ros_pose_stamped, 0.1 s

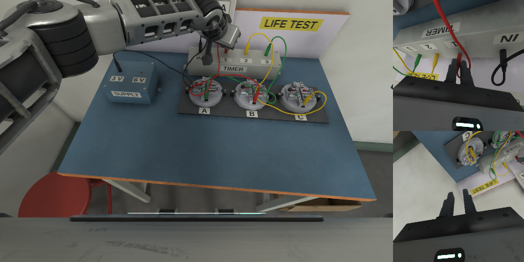R 350 -419 200, 74 0 -67, 20 95 22, 22. L 638 -97 98, 55 -37 -75, 57 82 1, 10. Base. Head 0 60. Camera 105 0 452, 50 0 -87, 0 -100 0
right_pose: {position: {x: 0.3501, y: -0.4192, z: 0.1996}, orientation: {x: 0.139, y: 0.904, z: 0.061, w: 0.400}}
right_gripper: {position: 0.0219}
left_pose: {position: {x: 0.6379, y: -0.0973, z: 0.0979}, orientation: {x: 0.278, y: 0.892, z: -0.103, w: 0.340}}
left_gripper: {position: 0.0099}
base: {forward: 0.0000, left: 0.0000, turn_left: 0.000}
head: {pan: 0.001, tilt: 1.052}

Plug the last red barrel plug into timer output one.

right_pose: {position: {x: 0.3514, y: -0.4195, z: 0.1987}, orientation: {x: 0.139, y: 0.904, z: 0.061, w: 0.399}}
left_pose: {position: {x: 0.6371, y: -0.0954, z: 0.0813}, orientation: {x: 0.279, y: 0.897, z: -0.101, w: 0.327}}
left_gripper: {position: 0.0000}
base: {forward: -0.0001, left: 0.0000, turn_left: 0.000}
head: {pan: -0.001, tilt: 1.050}
